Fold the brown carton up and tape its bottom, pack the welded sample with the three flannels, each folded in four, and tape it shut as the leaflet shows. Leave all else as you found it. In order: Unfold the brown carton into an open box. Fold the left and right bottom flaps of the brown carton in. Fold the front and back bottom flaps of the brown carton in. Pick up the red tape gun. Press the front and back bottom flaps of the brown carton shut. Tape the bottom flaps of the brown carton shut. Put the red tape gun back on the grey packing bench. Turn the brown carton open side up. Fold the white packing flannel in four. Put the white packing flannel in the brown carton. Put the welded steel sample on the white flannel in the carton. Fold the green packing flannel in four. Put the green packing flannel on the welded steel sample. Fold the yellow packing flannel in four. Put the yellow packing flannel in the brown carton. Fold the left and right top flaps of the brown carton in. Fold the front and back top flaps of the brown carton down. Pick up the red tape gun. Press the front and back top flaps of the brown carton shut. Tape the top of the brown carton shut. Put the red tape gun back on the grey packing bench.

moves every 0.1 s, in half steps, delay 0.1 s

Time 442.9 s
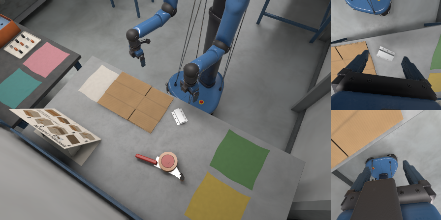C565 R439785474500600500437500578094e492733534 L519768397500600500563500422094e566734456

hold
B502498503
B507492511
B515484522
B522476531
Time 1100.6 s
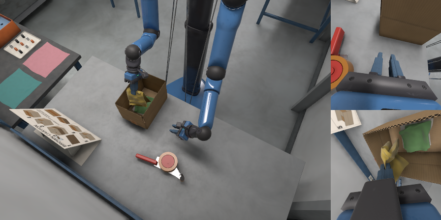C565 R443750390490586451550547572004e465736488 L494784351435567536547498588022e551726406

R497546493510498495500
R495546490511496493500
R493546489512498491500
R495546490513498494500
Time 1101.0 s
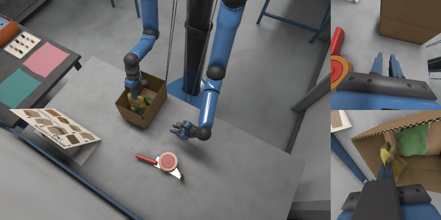C565 R442762388495591459551538577004e464735485 L494784351435567536547498588022e552726406

R494544491513498494500
R495540492510498495500
R496534495508498495500
R498526496505498496500
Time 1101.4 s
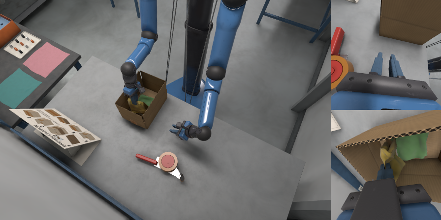C565 R441772386500594467552528581004e462734480 L494784351435567536547498588022e551726406

R499516497505500496500
R500508500
hold
hold
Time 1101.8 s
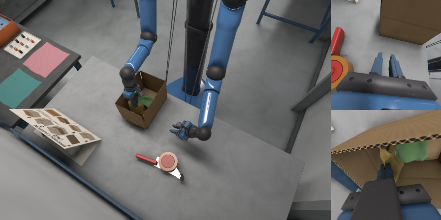C565 R440776385503595470552524582004e461734478 L494784351435567536547498588022e552726406

hold
hold
hold
R502500501
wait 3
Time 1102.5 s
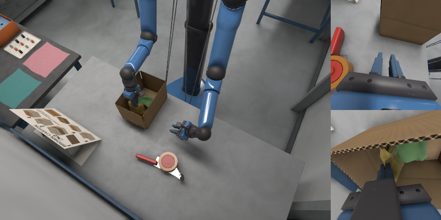C565 R440776386503595470552524582004e462734478 L494784351435567536547498588022e551726406

hold
R502496504
R506492509503498499500
R510490514
R512488519504500498500
R514486523505500496500
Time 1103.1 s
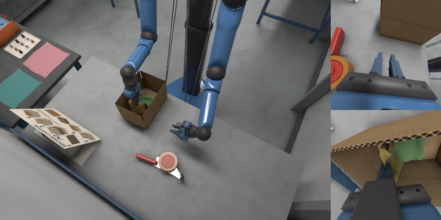C565 R442775387503596471551523583004e462734479 L494784351435567536547498588022e551726406

R516482524505498496500
R517482525507498497500
R518486528507500497500
R517492529507500497500
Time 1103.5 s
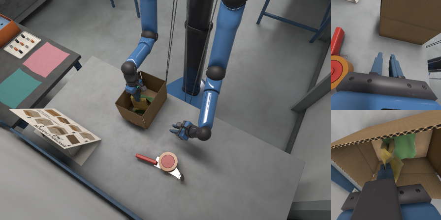C565 R445771392506597475551519584004e463735482 L494784351435567536547498588022e551726406

R517494529508498495500
R519496530508498495500
R518500532508498495500
R518500532508498495500
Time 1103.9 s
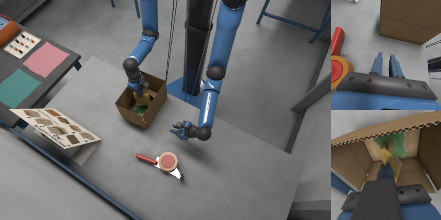C565 R448770398508597479551514585004e464735485 L494784351435567536547498588022e551726406

R518500532508498495500
R519502530508498495500
R519506530508500495500
R517510529508500495500
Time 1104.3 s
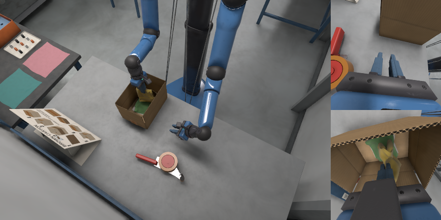C565 R453770406512598485550507586004e465736489 L494784351435567536547498588022e551726406

R514514527508498495500
R511520521507498497500
R508526514
R502530504
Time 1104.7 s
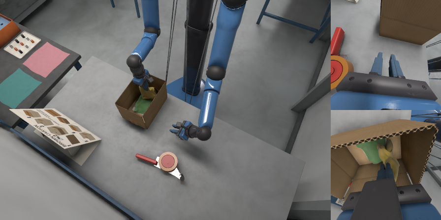C565 R456773412515598491549501587004e466736492 L494784351435567536547498588022e551726406

R498530496501500498500
R492524486
R488518478
R485516474
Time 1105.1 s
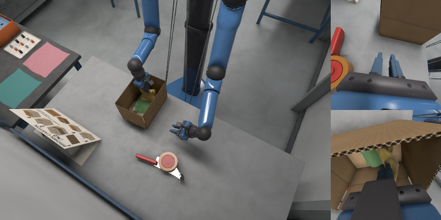C565 R456780411516598491549500587004e466736492 L494784351435567536547498588022e551726406

R485516474
R487518475
R486518477
R486518477
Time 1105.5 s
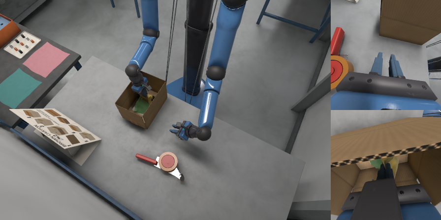C565 R453784405516598492549499587004e464735487 L494784351435567536547498588022e551726406

R486518477
R486520477
R488520478
R488520478
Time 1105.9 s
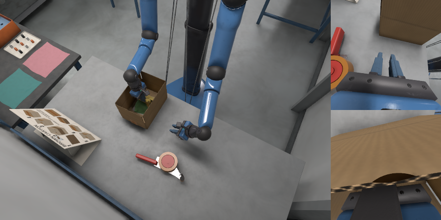C565 R450788401516598492549499587004e463735482 L494784351435567536547498588022e552726406

R489522479
R489522479
R488522481
R490520482
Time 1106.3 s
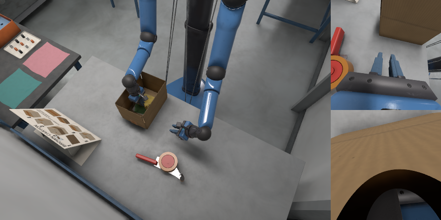C565 R447794395516598492549499587004e461733477 L494784351435567536547498588022e552726406

R491518485
R493512489
R495508492
hold
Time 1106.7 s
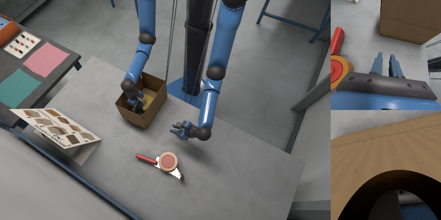C565 R445798392516598491549500587004e460732473 L494784351435567536547498588022e552726406

hold
hold
R499502497499500502512
R497506493496500502526
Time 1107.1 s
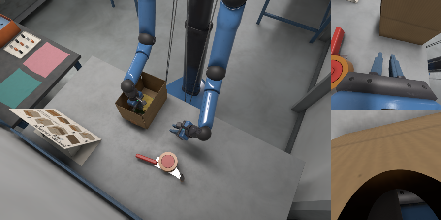C565 R445798391516598491549500587004e459732472 L494784351435567536547498588022e551726406

R497504493496502502500
R496502495496502502500
R496500495
R499498497
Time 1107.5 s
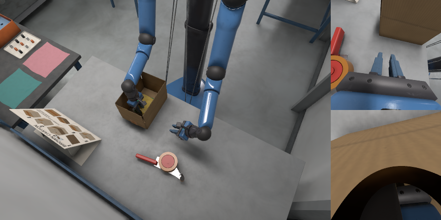C565 R444799390514598488550504587030e460732472 L494784351435567536547498588022e551726406

R499490497499500502500
R499482497496500502500
R498472499493502503500
R498466499492502505500
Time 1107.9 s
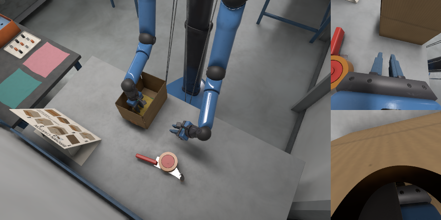C565 R443797389513598487550505587030e460732473 L494784351435567536547498588022e551726406

R501464503492500505500
R504466505493500503500
R504472505494502501500
R502480504496502502500
